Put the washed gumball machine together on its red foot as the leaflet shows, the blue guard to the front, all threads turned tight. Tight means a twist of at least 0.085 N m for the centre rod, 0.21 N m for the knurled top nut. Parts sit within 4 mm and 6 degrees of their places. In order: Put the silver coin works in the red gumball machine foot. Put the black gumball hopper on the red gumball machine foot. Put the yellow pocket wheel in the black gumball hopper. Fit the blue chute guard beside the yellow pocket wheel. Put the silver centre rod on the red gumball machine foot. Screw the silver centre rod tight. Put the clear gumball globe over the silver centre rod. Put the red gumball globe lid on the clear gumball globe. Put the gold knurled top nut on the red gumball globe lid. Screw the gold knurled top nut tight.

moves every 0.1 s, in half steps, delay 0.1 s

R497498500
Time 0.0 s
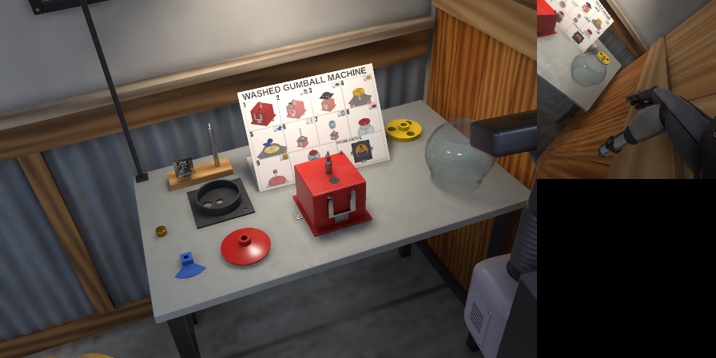C538 R662645472500600500483500598081t513490603i518589604m503590605r489590602e612645434

B501501503
B505505510
B509510521
B514515533
B518520543
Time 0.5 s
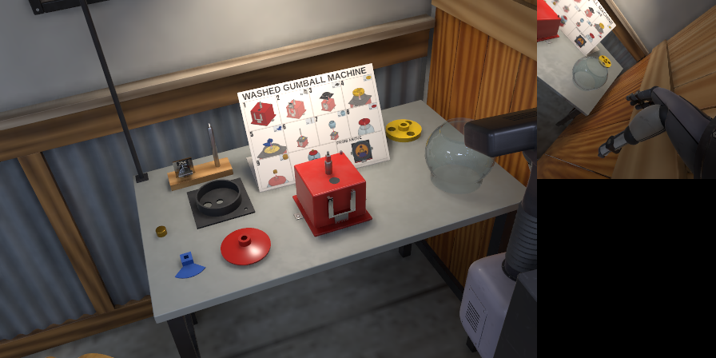C538 R656645476499600500479500598081t513490603i518589604m503590605r489590602e609645436

B523525552
R497500502 B526529561
B528532569
B530535575
B533538579
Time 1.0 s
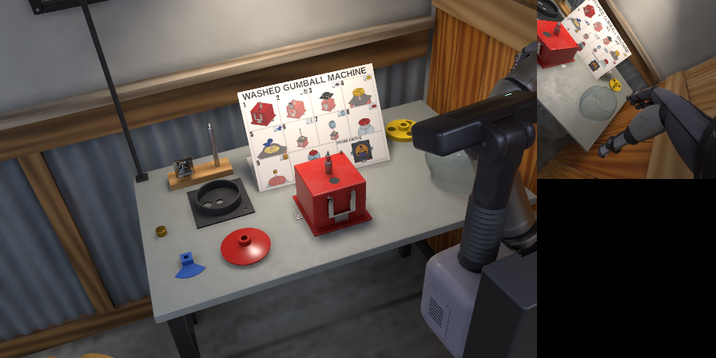C538 R621645495500600500459500591081t513490603i518589604m503590605r489590602e585646446

B534540583
B535541585
B534541586
B534540584
B533539582
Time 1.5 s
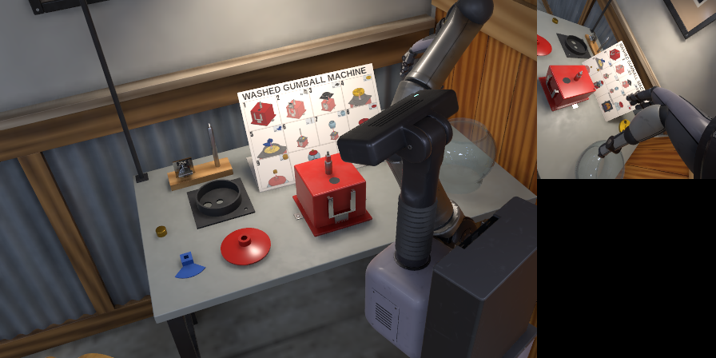C538 R565645509500600500434500575081t513490603i518589604m503590605r489590602e546646451

B532537578
B530535572
B527531565
B524527557
B520522548
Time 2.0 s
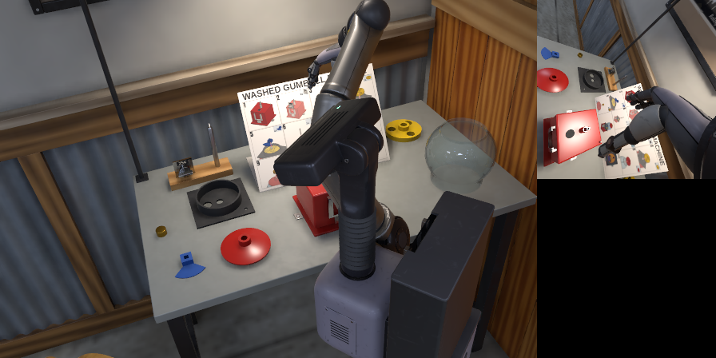C538 R514645507500600500417500556081t513490603i518589604m503590605r489590602e511645446

B516518538
B511513528
B507508517
hold
hold
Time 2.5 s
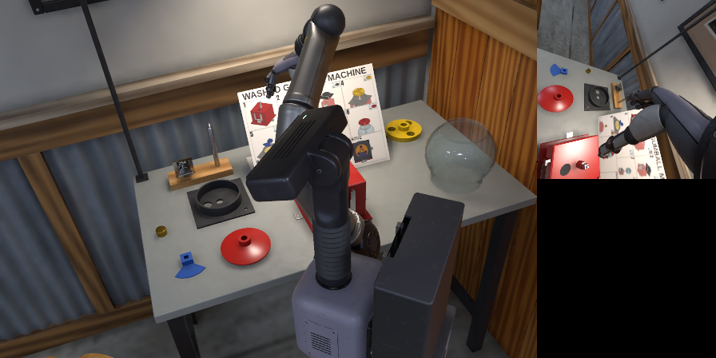C538 R494645502500600500412500547081t513490603i518589604m503590605r489590602e495645440

hold
hold
hold
hold
hold
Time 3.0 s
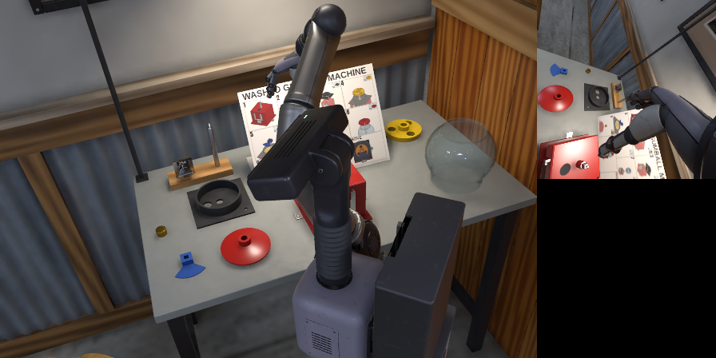C538 R495645502500600500412500547081t513490603i518589604m503590605r489590602e495645440

R499498498
R499490498e500492500
R499478498e500478500
R499462498e500462500
R500448497e501452502
R500436497e505446506
R499436498e504446505
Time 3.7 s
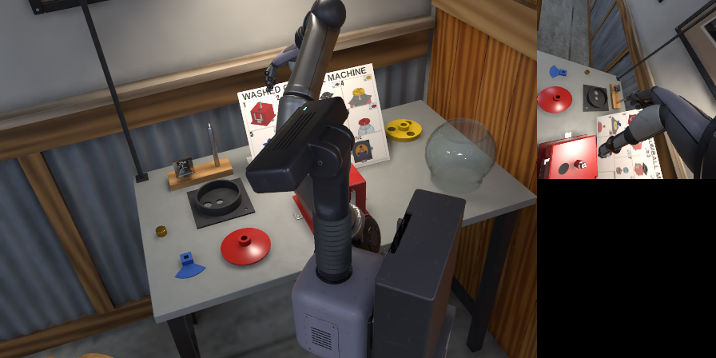C538 R495640502500600500412500547081t513490603i518589604m503590605r489590602e495641440

R499442498e502446503
R499446498e500446500
R499446498e499446498
R499442498e502444499
R499444498e500444500
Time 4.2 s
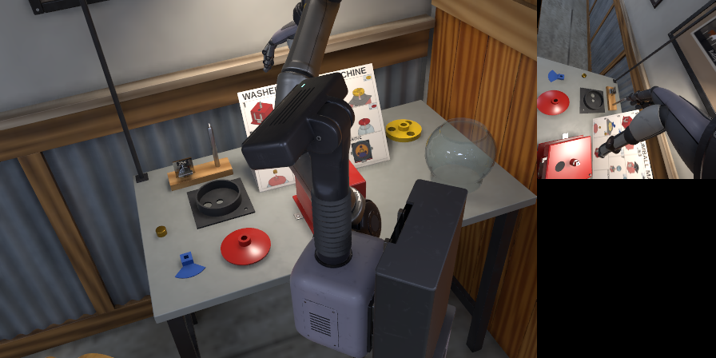C538 R495627502500600500412500547081t513490603i518589604m503590605r489590602e495629441

R499446498e500446500
R499448498e499448498
R498448497e499448498
R499446496e500448500
R500448497e499448498
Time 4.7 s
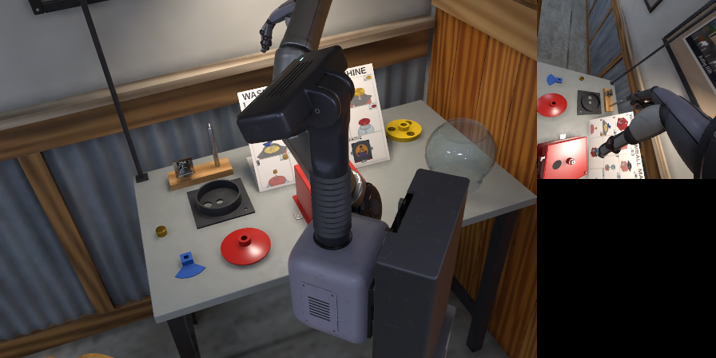C538 R495616502500600500412500547081t513490603i518589604m503590605r489590602e496618441

R499450498e499448498
R499458498e495450494
R499470498e493462495
hold
R499494498
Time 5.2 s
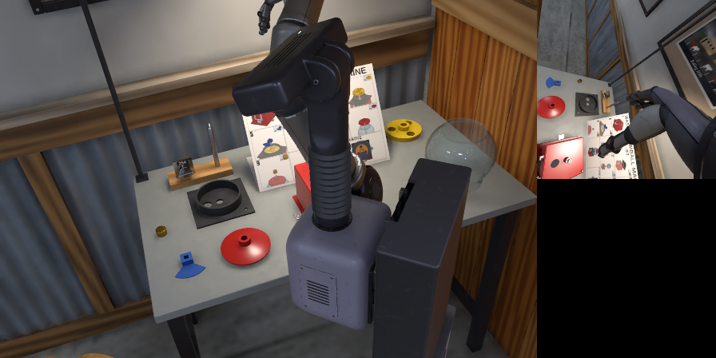C538 R495606502500600500412500547081t513490603i518589604m503590605r489590602e495607440

hold
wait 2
R497500500
R495504507502498499500
R490510520503496498500
R484518535505494496500e501498514
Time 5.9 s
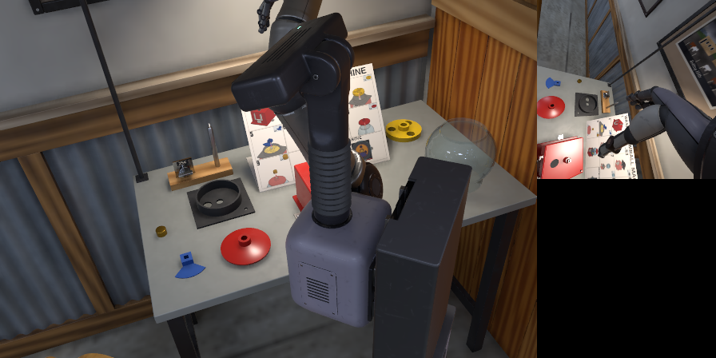C538 R495606503500600500411500547081t513490603i518589604m503590605r489590602e494606440

R477528551505492493500e503498520
R469538565505490493500e504498528
R462548578509486493500e502498534
R455558589511484491500e501500540
R446570596514480492500e499500544
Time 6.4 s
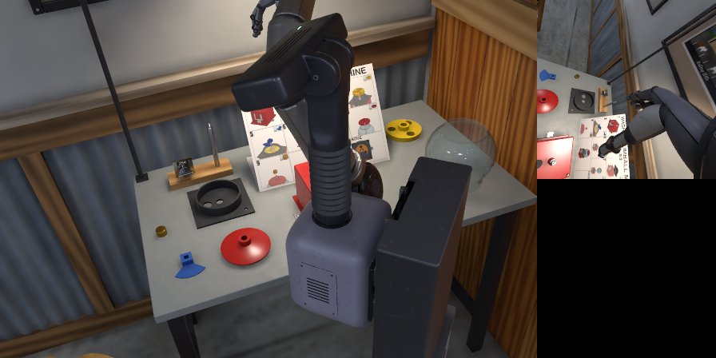C538 R490612514504600504409502541081t513490603i518589604m503590605r489590602e495606445

R437582601514478492500e500502548
R425594602518474494500e501504553
R414604601519472495500e502508557
R403612596523470497500e501510560
R392618590524468499500e501512563
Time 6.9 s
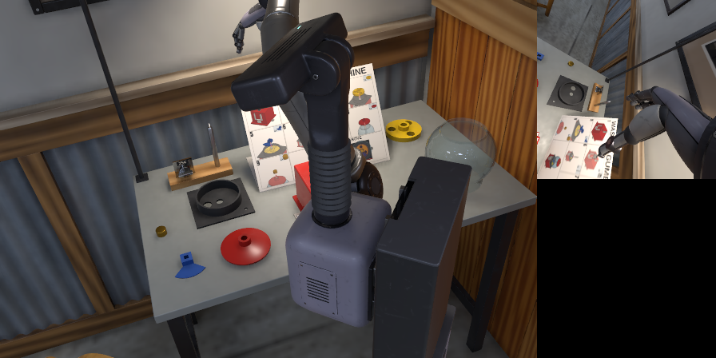C538 R477630536508599515403504525081t513490603i518589604m503590605r489590602e495607456

R382620580527468502500e502514564
R372620567529468508500e505518568
R363616552531468511500e507522568
R356606537534470517500e509524567
R351590520534474521500e512526567
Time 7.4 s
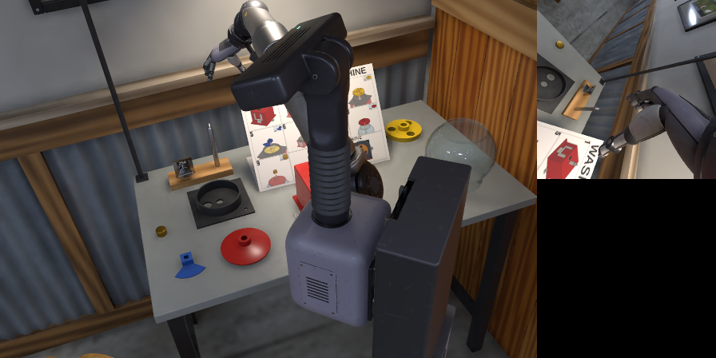C538 R452655553501594534400500503081t513490603i518589604m503590605r489590602e495610469

R351570508535478526500e513528566
R355548497537484527500e518530565
R362522489537490532500e521532565
R372496483537498534500e524534563
R390468482536506536500e527536560
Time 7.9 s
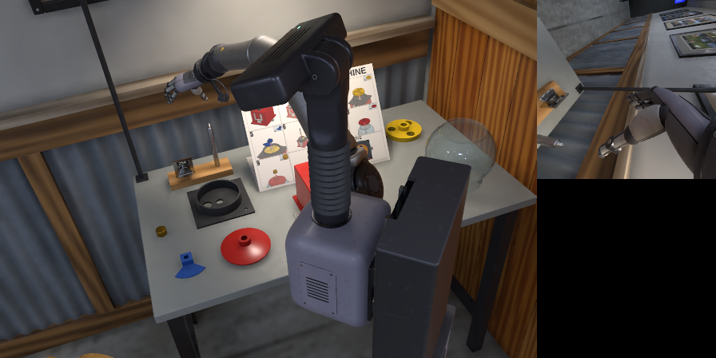C538 R421670557480581555402485486081t513490603i518589604m503590605r489590602e497616483

R410442486533514535500e530536558
R437420494528522536500e533538558
R464404503524530534500e535538554
R490396510519536531500e535540551
R507400515513538520500e525540544
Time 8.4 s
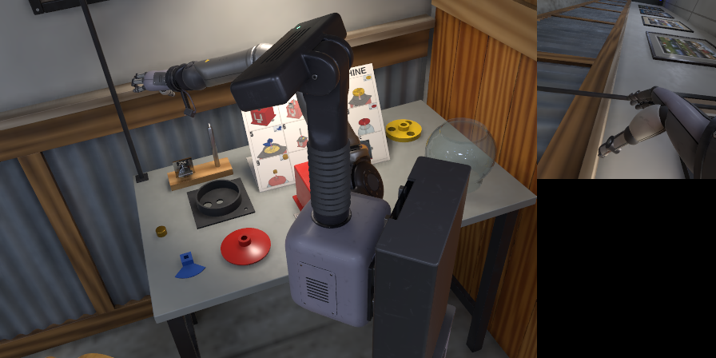C538 R402658556469560574407464490081t513490603i518589604m503590605r489590602e503623494

R514426512504534505500e509538534
R510464503493526488500e490536523
R501500489483512472500e478532514
R493522475480500465500e473528511
R491532466476488463500e472526509
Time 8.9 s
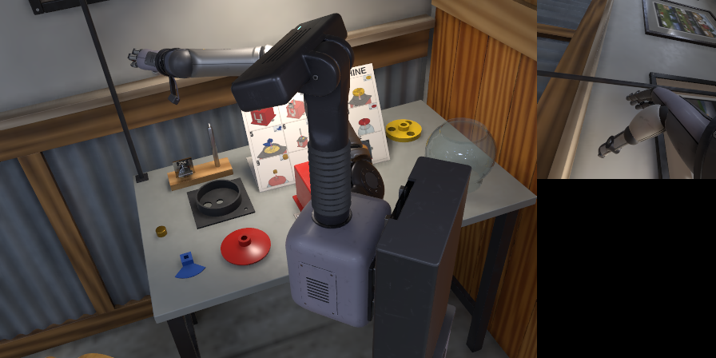C538 R404645558485558580408463510081t513490603i518589604m503590605r489590602e504631501

R491536459474482464500e475526507
R490536455474474467500e477524506
R490532452474470470500e478524504
R490528452475466474500e480522503
R491524453478466479500e482520504
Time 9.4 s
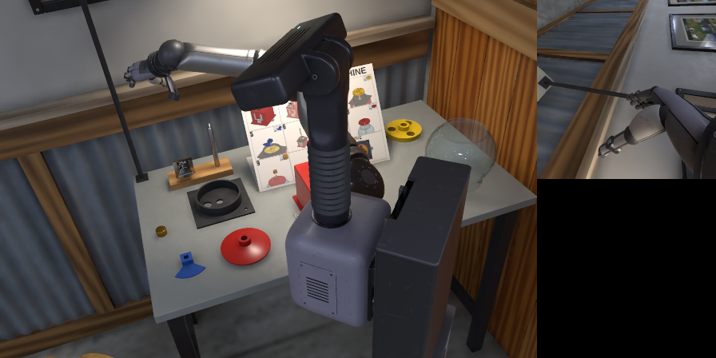C538 R402653550493574566401489502081t513490603i518589604m503590605r489590602e499636503

R493520455480466485500e485518504
R494514459483470488500e487516503
R494510464485472491500
R497506470488476494500
R499504476492482496500
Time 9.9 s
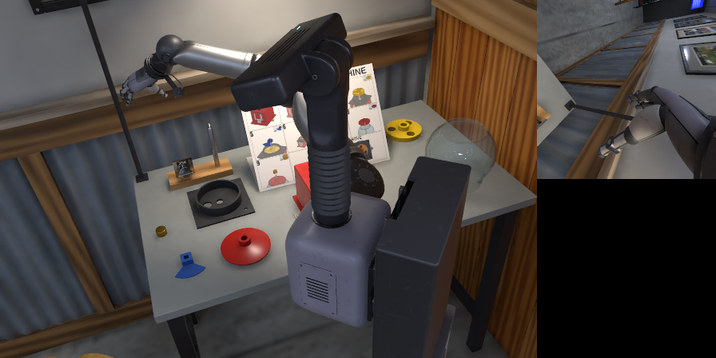C538 R400658541488584553402499480081t513490603i518589604m503590605r489590602e496640503

R499502483493488498500
hold
hold
hold
hold
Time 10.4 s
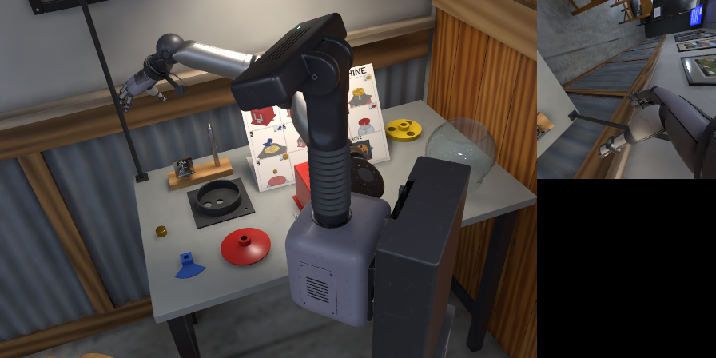C538 R400659537486587547404500471081t513490603i518589604m503590605r489590602e495641503

hold
hold
R502496496
hold
R502494496
R502496496
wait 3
Rm500498500
Ri498500500m500484499r500491501
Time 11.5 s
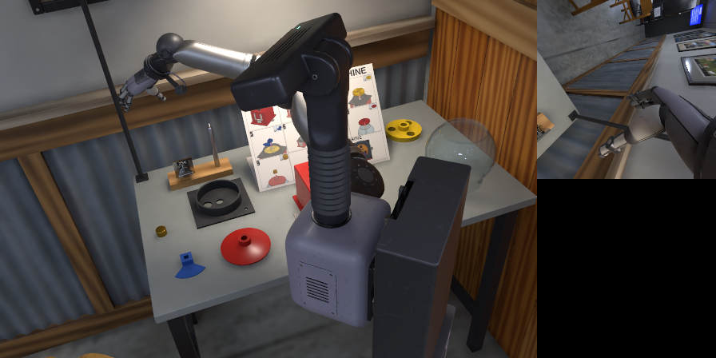C538 R400659537486587547404500471081t513490603i518589604m503590605r489590602e495641503

Ri496500500m500463488r500464495
Ri496500500m501453468r502446473
Ri497500500m502463463r502455456
Rm502482471r502478462
Rm501495487r501495479
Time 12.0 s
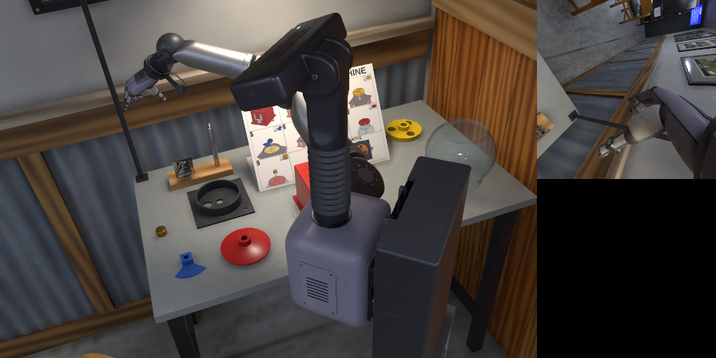C538 R400659537486587547404500471063t513490603i514589604m504542579r491538580e495641503

Rm500498494
Rm500500496r500500495
R502512503
R507534512
R513564523
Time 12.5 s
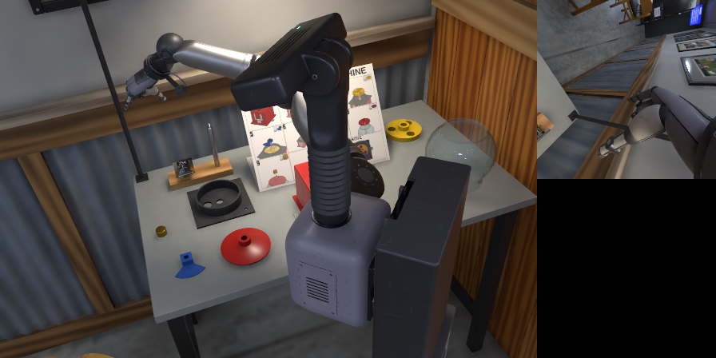C538 R400659537486587547404500471061t513489603i513589604m505537563r491534556e495641503

R519586534
R521602540
R522614544e531554529
R523620546503498500500
R524624547
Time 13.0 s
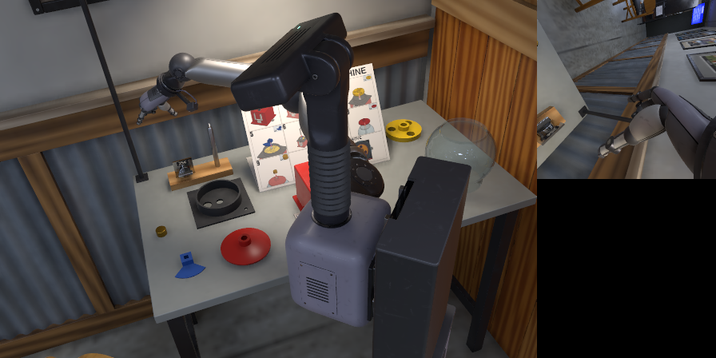C538 R403677544486587547404500471061t513489603i513589604m505537563r491534556e500648509

R525624544
R523622543
R521614537
R517602532
R513586523
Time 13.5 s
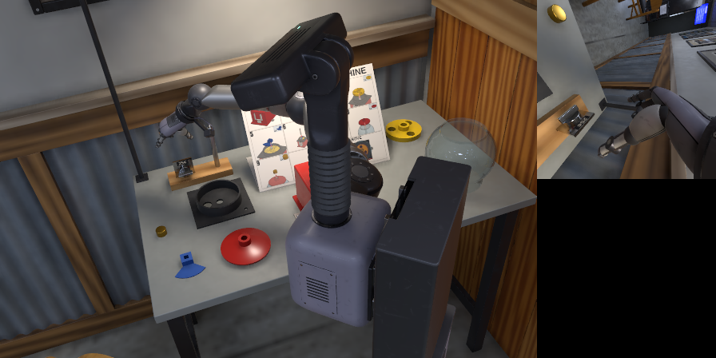C538 R408703554485586548405500470061t513489603i513589604m505537563r491534556e504659513

R510570515
R505546509
R502524503
hold
hold
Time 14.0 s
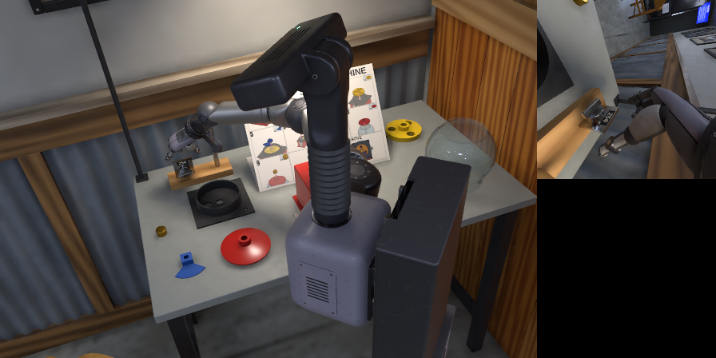C538 R410717558485586548405500470061t513489603i513589604m505537563r491534556e503665513

hold
R501514492t500505501i500496501e500510503
R500530487e500518503
R500546487i500495501
R501552489t500507500i500493500
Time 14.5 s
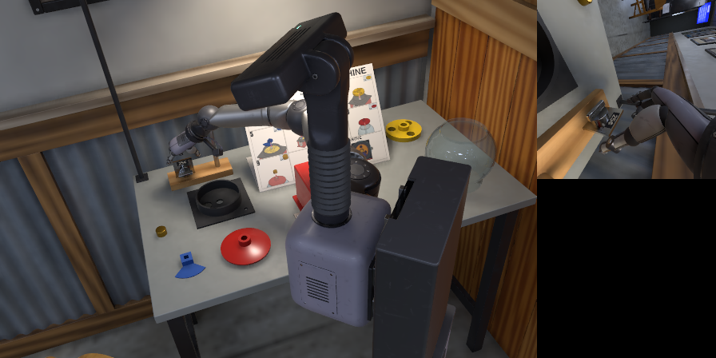C538 R410721557485586548405500470055t513494604i513585605m505537563r491534556e503667513

R501548492
R501544494t500506500i500494500
R500536497t500506500i500494500
R500528497t500506500i500493500
R500516497t500506500i500494500
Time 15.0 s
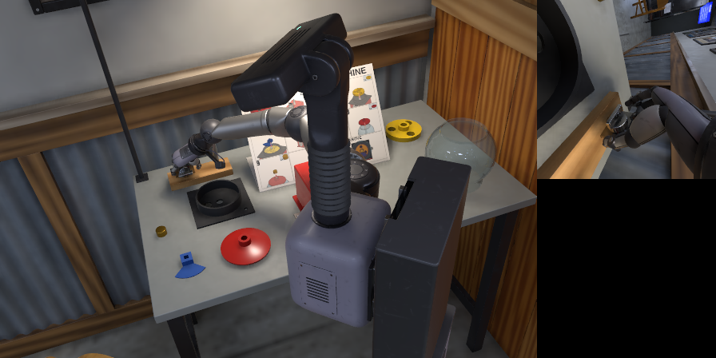C538 R410730556485586548405500470042t513502604i513575605m505537563r491534556e502671513

Rt500505500i500494500
Rt500504500i500494500
R502498499t500504500i500494500
Rt500504500i499500500
Rt500504500
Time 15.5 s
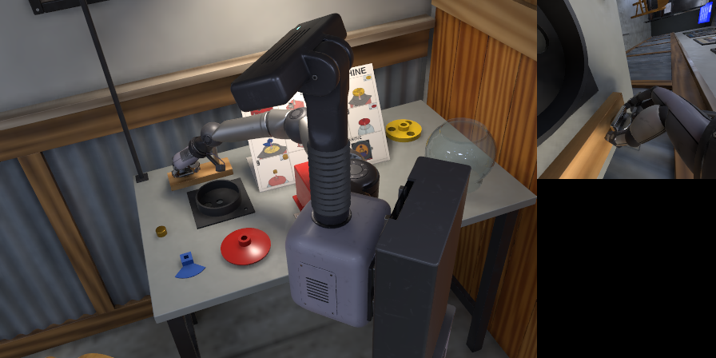C538 R410732556485586548405500470031t513509604i513568605m505537563r491534556e502672513

Rt500505500
hold
Rt500504500
Rt500504500i501494500
Rt501515497i502483498m500500498r500500498
Rt502524494i503473495m500500497
Rt502528492i503472493r500500497
Rt502529491i503471492m500500497
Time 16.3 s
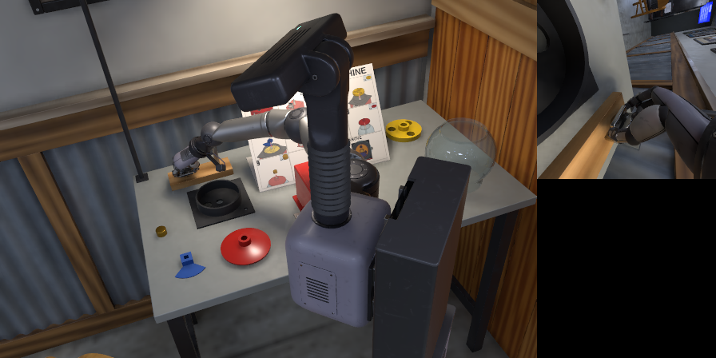C538 R410732556485586548405500470025t513514604i513568605m505537561r491534554e502672513

Rm500500497r500500498
Rr500500498
Rt502528492m500500497r500500498
hold
Rm500500498r500500498
Rm500500498r500501498
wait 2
R500496497510500503500m500501498r500501498
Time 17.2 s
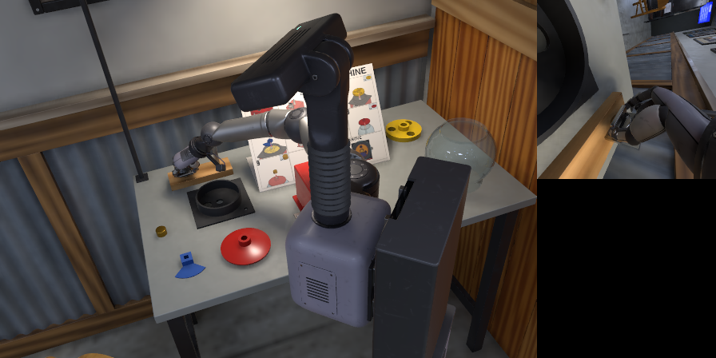C538 R410732556485586548405500470025t513515604i513567605m505537554r491535549e502672513

R502494496519500505500
R502492496527500509500
R501490494527500509500e514470502
R499482493
R499474493511500504500
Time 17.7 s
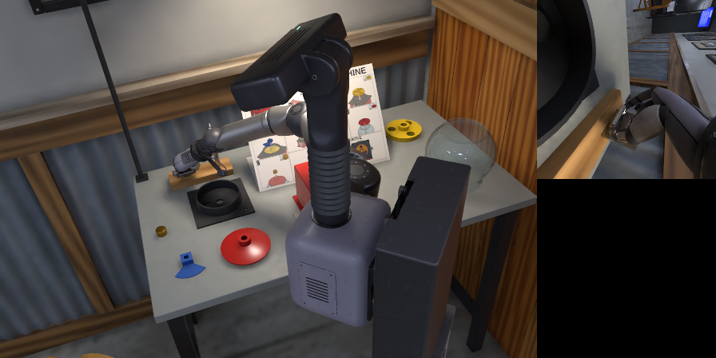C538 R410731557482578560404500471025t513515604i513567605m505538553r491536547e503668513

R501468494504500502500
R503466498
R508462494500498500500
R517456492
R532448483500496500500
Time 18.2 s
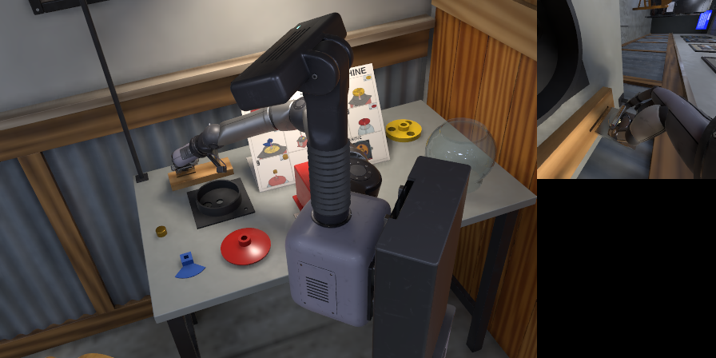C538 R410725556481576562405500470025t513515604i513567605m505538553r491536547e505665514

R550440476500494500500
R567428468500492500500
R580420463500490500500
R588412459500488500500e618502501
R591412457500488500500
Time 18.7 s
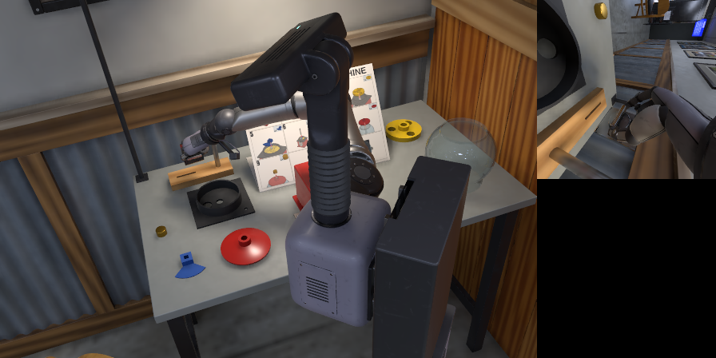C538 R422712551478576561406500466025t513515604i513567605m505538553r491536547e520660516

R585418459500488500500
R576428464t503528491r500501500
R561440470500494500500
R547452476500496500500
R529470485
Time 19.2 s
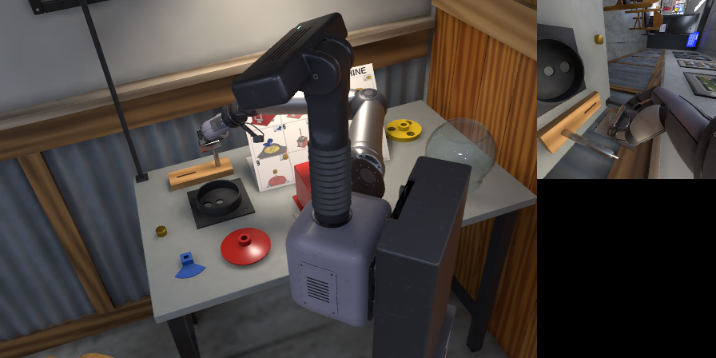C538 R438697544473576559409500459025t514515604i513567605m505538553r491536547e541664514

hold
hold
hold
hold
hold
B497502498
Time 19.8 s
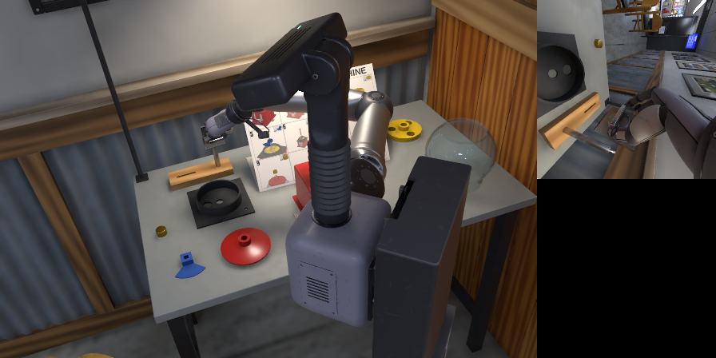C538 R441694543473576559409500459025t515515604i513567605m505538553r491536547e545665513

B489507490
R501496494 B476515480
B464523470
B455530462
B449534457
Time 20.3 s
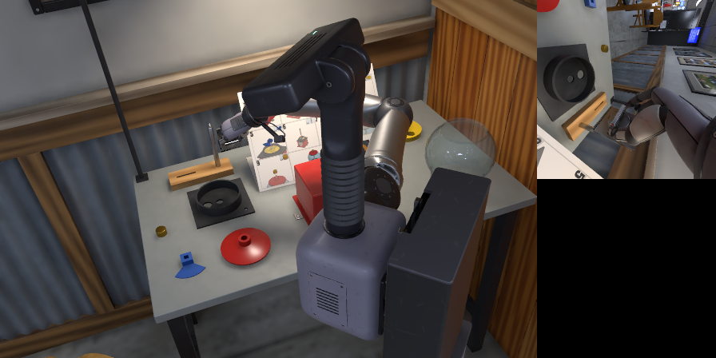C538 R455694537477576560407500464025t515515604i513567605m505538553r491536547e555665503

B447536454
B448535455
B452532459
B459527465
B470520474
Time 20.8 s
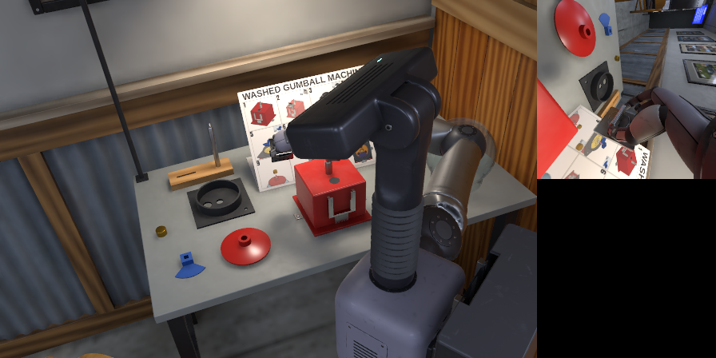C538 R491694516486576563402499479025t515515604i513567605m505538553r491536547e584665468

Rt500528492 B482512484
hold
hold
hold
hold
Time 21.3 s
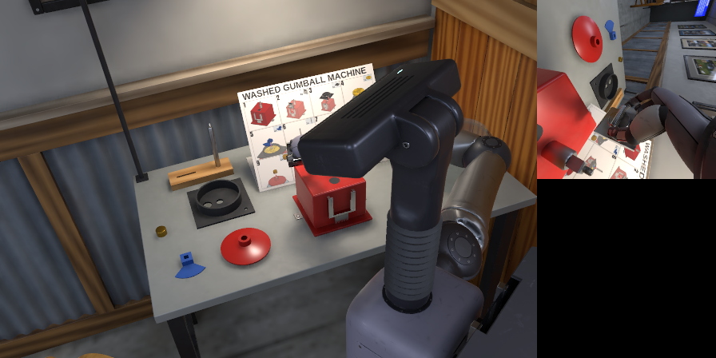C538 R499694511489576564401500483025t514515604i513567605m505538553r491536547e592665456

hold
hold
hold
hold
R498498471500498500500
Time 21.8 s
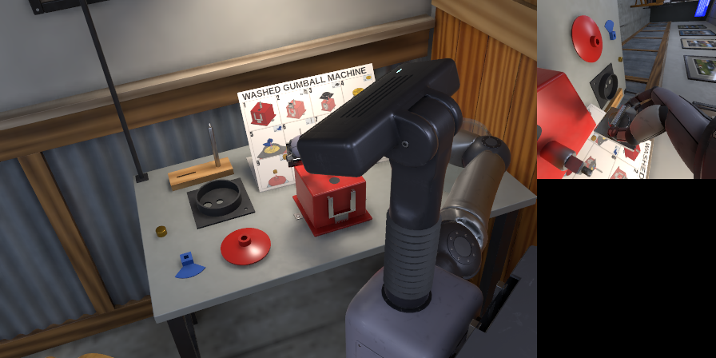C538 R499694511489576564401500483025t514515604i513567605m505538553r491536547e592665456

R498500443501496502500
R501500410501494504500
R509502394499492506500
R531504387498488507500
R556506393498486507500
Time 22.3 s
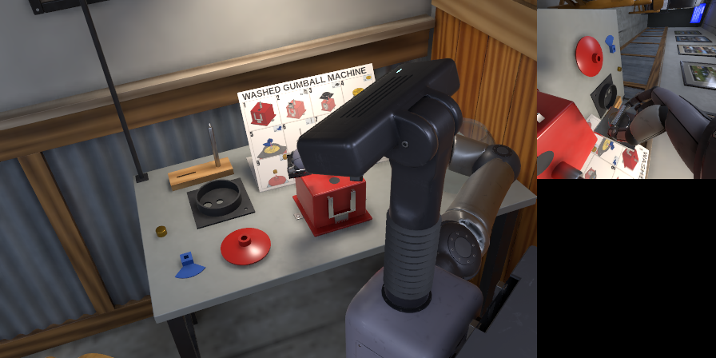C538 R499695497485576563402497479025t514515604i513567605m505538553r491536547e597669453

R588508431498486507500
R610510475499486508500
R611518509498488507500
R598528522499488506500
R569538520
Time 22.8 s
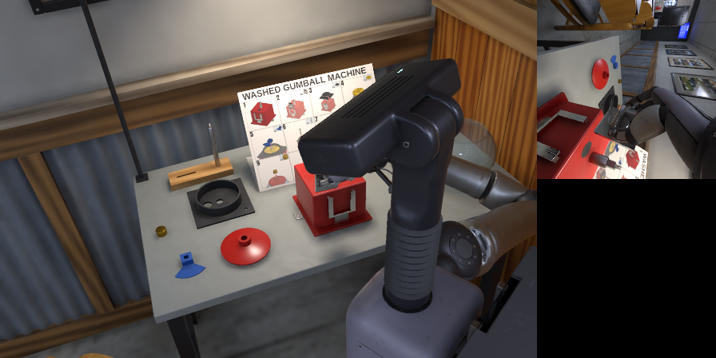C538 R518697487474575560405492470025t514515604i513567605m505538553r491536547e610687437

R543542512
R519532505500498500500
hold
hold
hold
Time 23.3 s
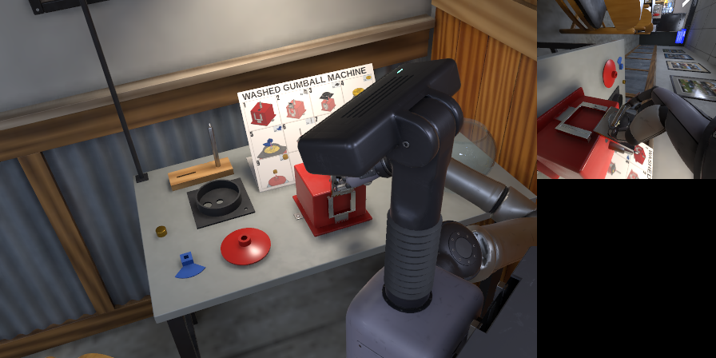C538 R525704490472575560406491467025t514515604i513567605m505538553r491536547e613693428

hold
hold
hold
R496498501
hold
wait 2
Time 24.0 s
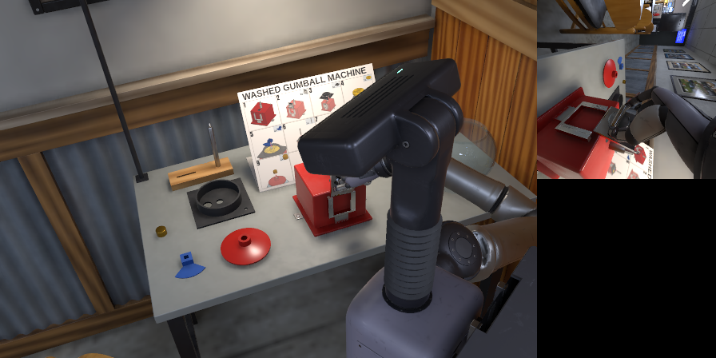C538 R525704490472575559406491467025t514515604i513567605m505538553r491536547e613692429

hold
R498500504511506504500
R497500510518510506500
R496500508518510506500
hold
hold
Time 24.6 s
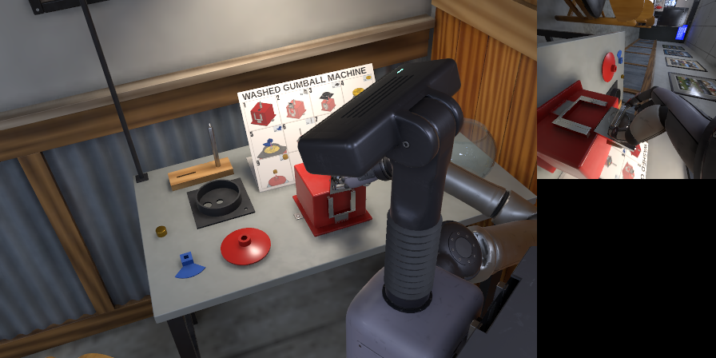C538 R525704492473570566405490471025t514515604i513567605m505538553r491536547e614694427

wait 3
R500500500503500500500
R500502500
R500506500
R497506500502500499500
R497508500
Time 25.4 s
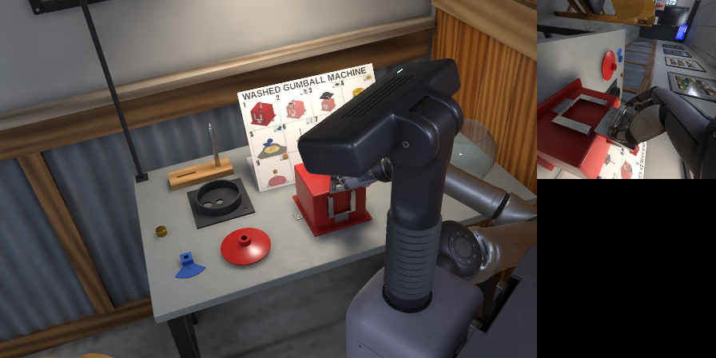C538 R525705492473568568405491471025t514515604i513567605m505538553r491536547e614694426

R499508498
R502506499
R503504500
R503502500t502528491
R500502500500500497500
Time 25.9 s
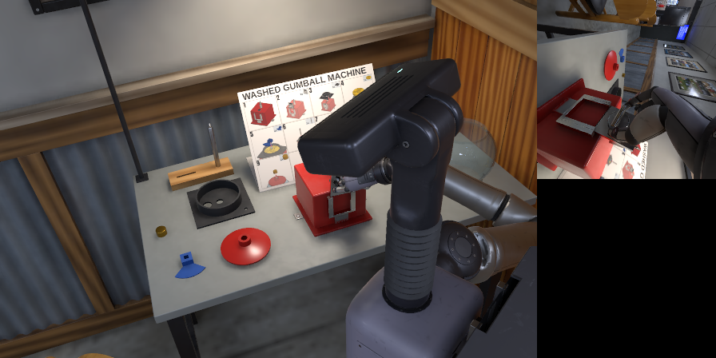C538 R525706492473568568405491471025t514515604i513567605m505538553r491536547e614694426

R499502498502500493500
R496506498504500492500
R495508497503500490500
R495510497503500490500
R495510497504500492500
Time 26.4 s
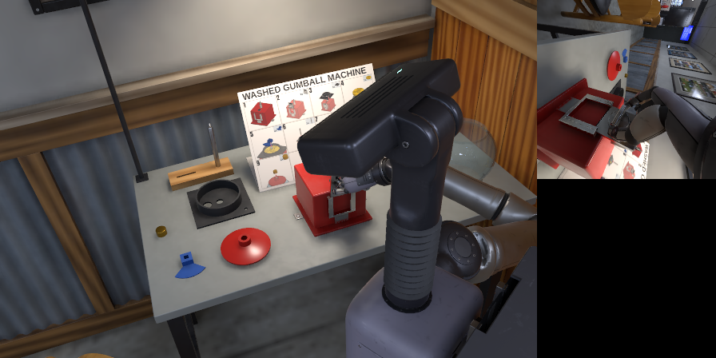C538 R525708492475568569405495471025t514515604i513567605m505538553r491536547e614693426

R495512497502500493500
R495512497503500495500
R496512498502500496500
R498512497
R499512498
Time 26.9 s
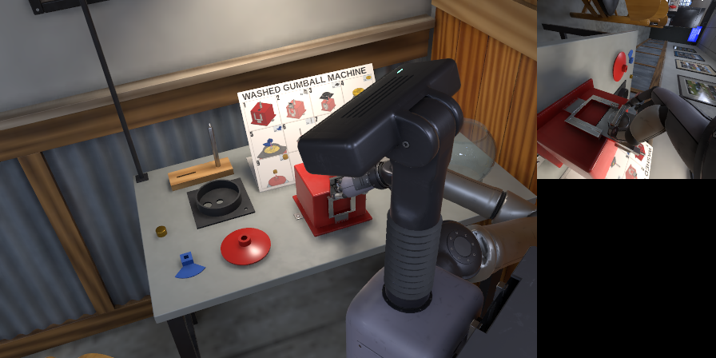C538 R524710492479568570404500471025t514515604i513567605m505538553r491536547e614692427

R499514498
R499514498
R499514498
R499512498
R499512498
